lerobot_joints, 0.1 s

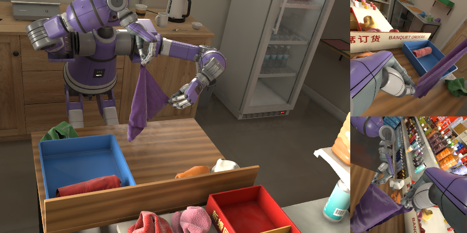R joints 147 22 -69 90 96 -81 10, 497 47 401, 21 -3 -98, 47 88 7, 0, tips 13 46 124, 24 47 125, 2 51 128, -13 47 122. L joints 110 70 -66 101 124 -63 27, 492 185 218, -38 -68 -62, -92 34 18, 0, tips 15 -40 125, 20 -51 126, 4 -48 125, -13 -47 122. Torso joints 340. Base. Camera 1634 -404 927, -75 41 -52, 39 91 16
{"right_j1.pos": 147.4, "right_j2.pos": 22.0, "right_j3.pos": -68.9, "right_j4.pos": 90.2, "right_j5.pos": 95.6, "right_j6.pos": -80.9, "right_j7.pos": 10.4, "right_grip.pos": 0, "right_thumb_x.pos": 13.2, "right_thumb_y.pos": 46.2, "right_thumb_z.pos": 124.5, "right_index_x.pos": 23.8, "right_index_y.pos": 47.1, "right_index_z.pos": 124.6, "right_middle_x.pos": 2.3, "right_middle_y.pos": 50.5, "right_middle_z.pos": 127.6, "right_ring_x.pos": -12.9, "right_ring_y.pos": 47.4, "right_ring_z.pos": 121.9, "left_j1.pos": 109.9, "left_j2.pos": 70.3, "left_j3.pos": -66.3, "left_j4.pos": 101.0, "left_j5.pos": 124.3, "left_j6.pos": -63.4, "left_j7.pos": 26.5, "left_grip.pos": 0, "left_thumb_x.pos": 14.7, "left_thumb_y.pos": -39.6, "left_thumb_z.pos": 125.3, "left_index_x.pos": 20.5, "left_index_y.pos": -50.8, "left_index_z.pos": 125.8, "left_middle_x.pos": 4.2, "left_middle_y.pos": -47.6, "left_middle_z.pos": 125.1, "left_ring_x.pos": -12.9, "left_ring_y.pos": -46.9, "left_ring_z.pos": 121.7, "t1.pos": 340.2, "forward.pos": 0.0, "left.pos": 0.0, "turn_left.pos": 0.0}

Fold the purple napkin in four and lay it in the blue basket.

{"right_j1.pos": 148.4, "right_j2.pos": 23.5, "right_j3.pos": -71.3, "right_j4.pos": 94.2, "right_j5.pos": 94.0, "right_j6.pos": -80.3, "right_j7.pos": 19.5, "right_grip.pos": 0, "right_thumb_x.pos": 17.0, "right_thumb_y.pos": 64.7, "right_thumb_z.pos": 117.2, "right_index_x.pos": 19.9, "right_index_y.pos": 37.3, "right_index_z.pos": 120.0, "right_middle_x.pos": 4.3, "right_middle_y.pos": 41.1, "right_middle_z.pos": 122.8, "right_ring_x.pos": -12.9, "right_ring_y.pos": 47.7, "right_ring_z.pos": 121.5, "left_j1.pos": 112.4, "left_j2.pos": 72.5, "left_j3.pos": -66.2, "left_j4.pos": 103.5, "left_j5.pos": 119.8, "left_j6.pos": -65.2, "left_j7.pos": 29.1, "left_grip.pos": 0, "left_thumb_x.pos": 17.0, "left_thumb_y.pos": -60.6, "left_thumb_z.pos": 117.5, "left_index_x.pos": 19.6, "left_index_y.pos": -38.6, "left_index_z.pos": 121.0, "left_middle_x.pos": 4.6, "left_middle_y.pos": -42.9, "left_middle_z.pos": 122.9, "left_ring_x.pos": -12.9, "left_ring_y.pos": -47.6, "left_ring_z.pos": 121.7, "t1.pos": 340.7, "forward.pos": 0.0, "left.pos": 0.1, "turn_left.pos": 0.0}
